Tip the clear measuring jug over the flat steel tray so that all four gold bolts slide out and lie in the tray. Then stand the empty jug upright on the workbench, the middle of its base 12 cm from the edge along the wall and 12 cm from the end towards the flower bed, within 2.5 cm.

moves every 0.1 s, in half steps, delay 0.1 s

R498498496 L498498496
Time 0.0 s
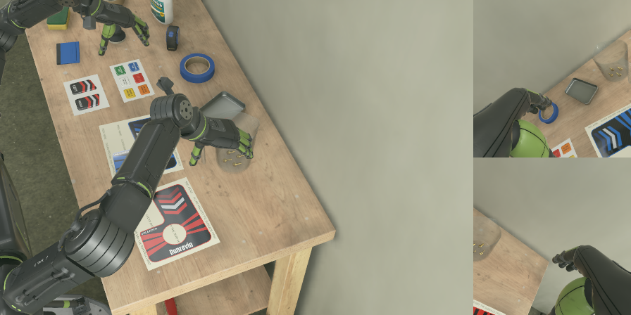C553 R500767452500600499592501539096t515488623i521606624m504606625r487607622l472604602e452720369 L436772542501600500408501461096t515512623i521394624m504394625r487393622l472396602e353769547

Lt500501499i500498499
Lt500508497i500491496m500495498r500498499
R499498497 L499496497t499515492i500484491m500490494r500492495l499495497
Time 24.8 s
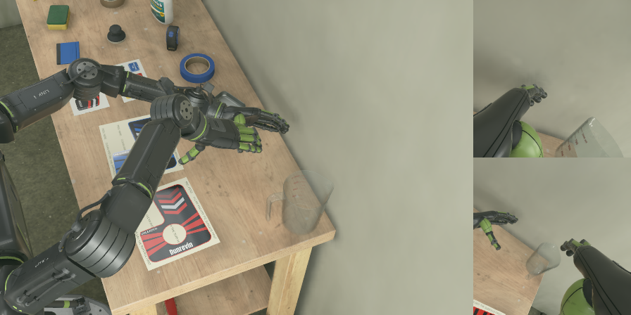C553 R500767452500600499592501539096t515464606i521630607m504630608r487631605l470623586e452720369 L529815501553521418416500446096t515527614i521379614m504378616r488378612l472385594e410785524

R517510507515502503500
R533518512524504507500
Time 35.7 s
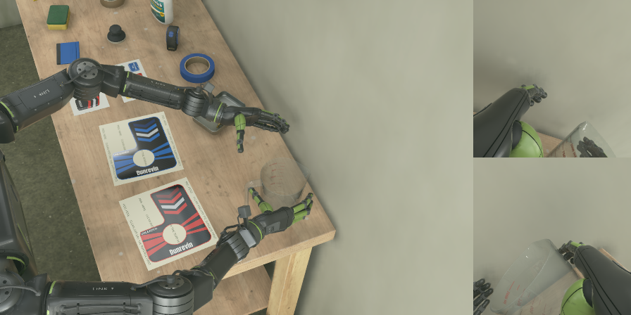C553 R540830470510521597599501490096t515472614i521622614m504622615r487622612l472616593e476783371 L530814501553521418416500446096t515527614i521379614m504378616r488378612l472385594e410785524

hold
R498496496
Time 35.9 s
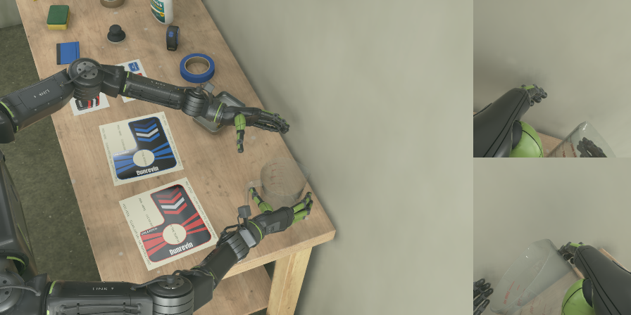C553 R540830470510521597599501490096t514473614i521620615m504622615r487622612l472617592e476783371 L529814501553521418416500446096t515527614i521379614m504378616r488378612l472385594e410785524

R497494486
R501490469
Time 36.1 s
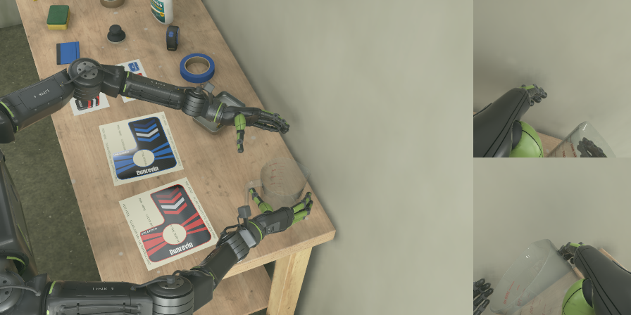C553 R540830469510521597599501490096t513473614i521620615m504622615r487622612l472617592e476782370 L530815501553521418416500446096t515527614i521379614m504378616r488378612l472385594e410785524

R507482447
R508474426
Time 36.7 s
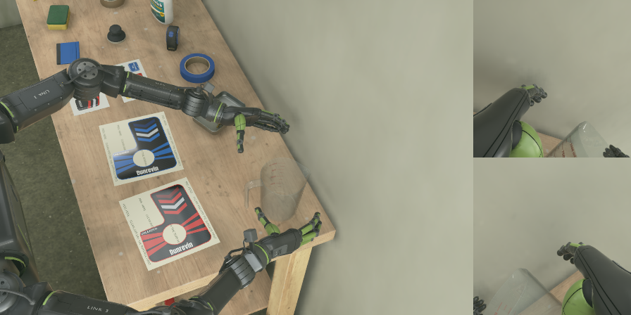C553 R543820445510521597599501489096t513473614i521620615m504622615r487622612l472617592e474776349 L530814500553521418416500446096t515527614i521379614m504378616r488378612l472385594e410785524

R503466459
R500478478
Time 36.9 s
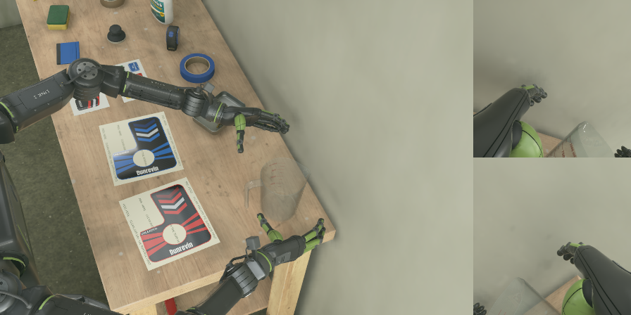C553 R544816440510521597599501489096t513473614i521620615m504622615r488622612l472617592e473774344 L529814500553521418416500446096t515527614i521379614m504378616r488378612l472385594e410785524

R497488493
hold
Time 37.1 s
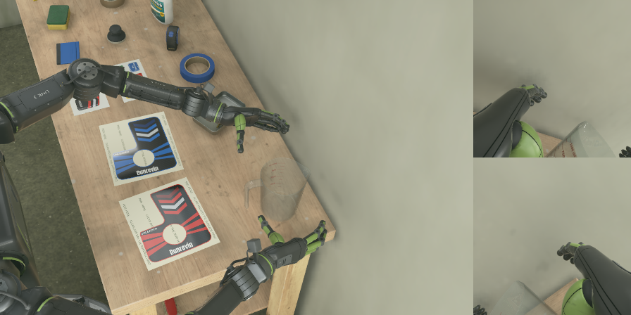C553 R544815439510521597599501490096t513473614i521620615m504622615r488622612l472617592e473774343 L530814500553521418416500446096t515527614i521379614m504378616r488378612l472385594e410785524

hold
hold
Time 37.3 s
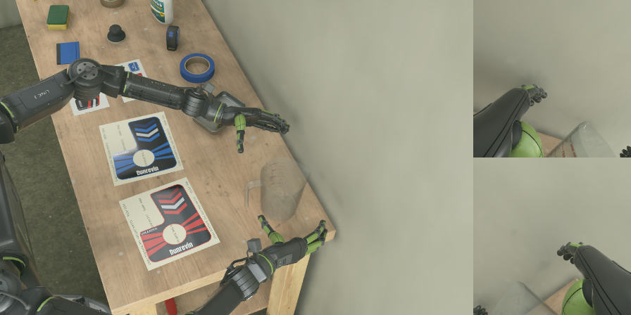C553 R544815440510521597599501490096t513473614i521620615m504622615r488622612l472617592e473774343 L530815500553521418416500446096t515527614i521379614m504378616r488378612l472385594e410785524

hold
hold
hold
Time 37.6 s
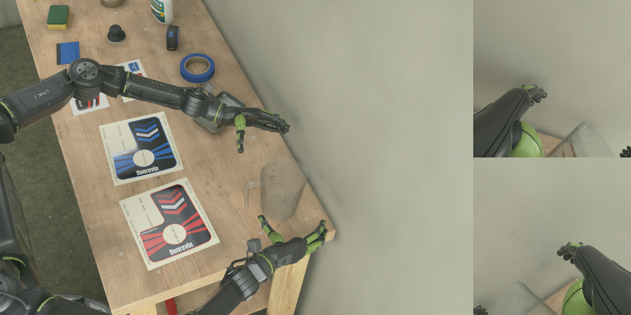C553 R544815440510521597599501490096t513473614i521620615m504622615r488622612l472617592e473774343 L530814500553521418416500446096t515527614i521379614m504378616r488378612l472385594e410785524

R499498502
hold
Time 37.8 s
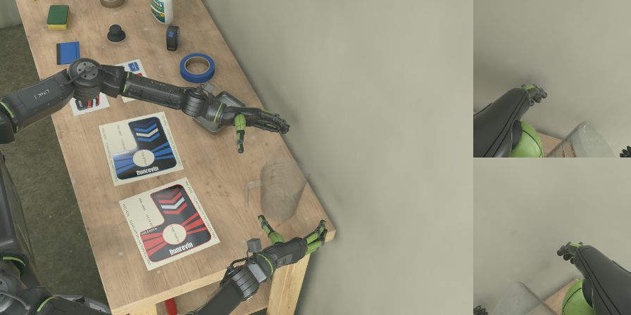C553 R544815440510521597599501490096t513473614i521620615m504622615r488622612l472617592e473774343 L530814500553521418416500446096t515527614i521379614m504378616r488378612l472385594e410785524

hold
hold
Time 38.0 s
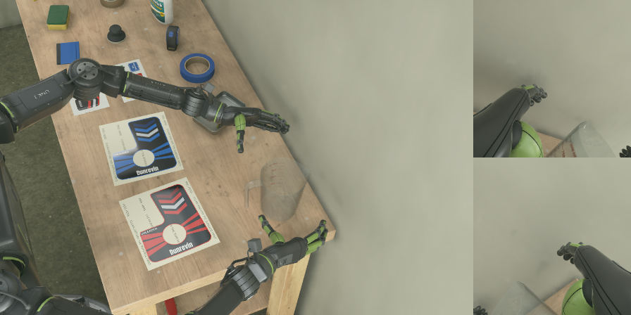C553 R545815440510521597599501490096t513473614i521620615m504622615r488622612l472617592e473774343 L530814500553521418416500446096t515527614i521379614m504378616r488378612l472385594e410785524

hold
hold
hold
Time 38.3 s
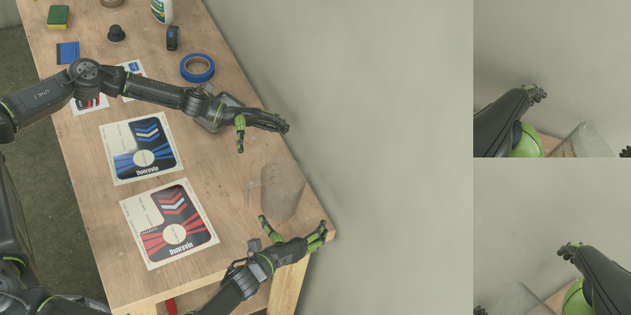C553 R544815440510521597599501490096t513473614i521620615m504622615r488622612l472617592e473774343 L530814500553521418416500446096t515527614i521379614m504378616r488378612l472385594e410785524

hold
hold
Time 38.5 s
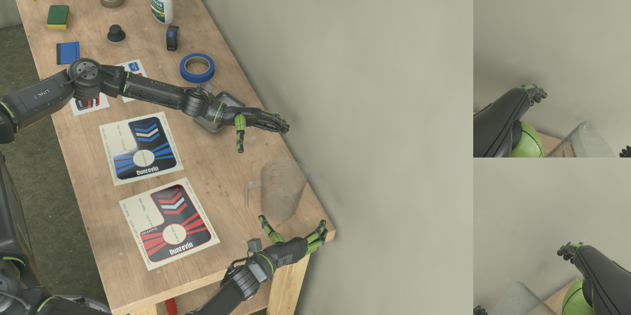C553 R544815440510521597599501490096t513473614i521620615m504622615r488622612l472617592e473774343 L530814500553521418416500446096t515527614i521379614m504378616r488378612l472385594e410785524

hold
hold
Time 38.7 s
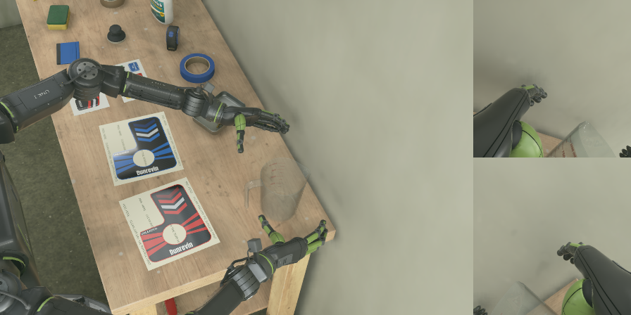C553 R544815440510521597599501490096t513473614i521620615m504622615r488622612l472617592e473774343 L530814500553521418416500446096t515527614i521379614m504378616r488378612l472385594e410785524

hold
hold
hold
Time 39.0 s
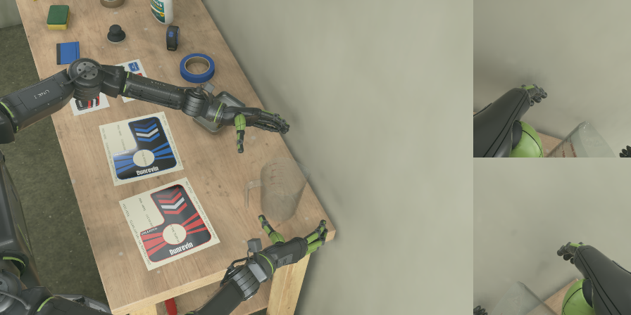C553 R544815440510521597599501490096t513473614i521620615m504622615r488622612l472617592e473774343 L530814500553521418416500446096t515527614i521379614m504378616r488378612l472385594e410785524

hold
hold
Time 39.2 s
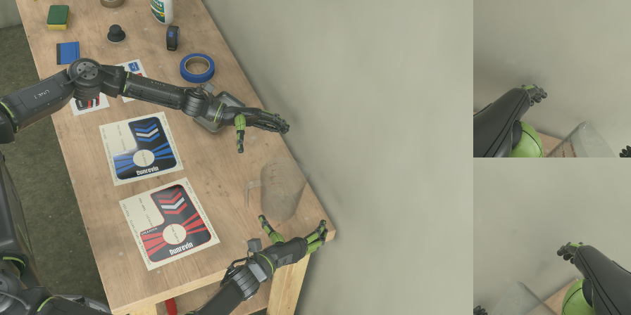C553 R544815440510521597599501490096t513473614i521620615m504622615r488622612l472617592e473774343 L530814500553521418416500446096t515527614i521379614m504378616r488378612l472385594e410785524

done
